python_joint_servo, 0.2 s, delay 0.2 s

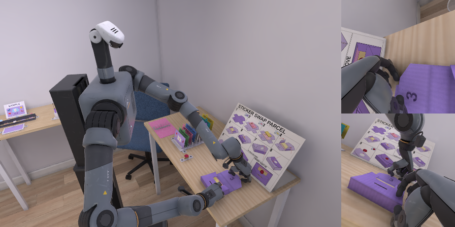R joints -5 54 -41 101 -1 4 56, 487 -181 21, 26 44 -86, 83 36 44, 7, tips 17 30 108, 26 64 108, 6 44 71, -13 41 63. L joints 71 1 -96 43 60 -53 45, 632 -77 10, -16 30 -94, -89 37 27, 17, tips 17 -23 108, 26 -70 109, 6 -44 75, -13 -40 67. Torso joints 725. Base. Camera 300 -827 852, 0 86 -50, 100 -3 -5
right.servo_j([-0.085, 0.943, -0.719, 1.769, -0.023, 0.061, 0.982])
right.gripper.move(0.007)
right.move_thumb(0.017, 0.030, 0.108)
right.move_index(0.026, 0.064, 0.108)
right.move_middle(0.006, 0.044, 0.071)
right.move_ring(-0.013, 0.041, 0.063)
left.servo_j([1.239, 0.018, -1.672, 0.759, 1.043, -0.920, 0.790])
left.gripper.move(0.017)
left.move_thumb(0.017, -0.023, 0.108)
left.move_index(0.026, -0.070, 0.109)
left.move_middle(0.006, -0.044, 0.075)
left.move_ring(-0.013, -0.040, 0.067)
torso.move(0.725)
base.move(0.000, 0.000, 0.000)

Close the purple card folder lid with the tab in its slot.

right.servo_j([-0.078, 0.934, -0.730, 1.750, -0.022, 0.064, 0.978])
right.gripper.move(0.000)
right.move_thumb(0.017, 0.035, 0.106)
right.move_index(0.024, 0.060, 0.108)
right.move_middle(0.006, 0.044, 0.072)
right.move_ring(-0.013, 0.041, 0.064)
left.servo_j([1.247, 0.038, -1.681, 0.802, 1.036, -0.926, 0.819])
left.move_thumb(0.018, -0.023, 0.107)
left.move_index(0.027, -0.070, 0.109)
torso.move(0.726)
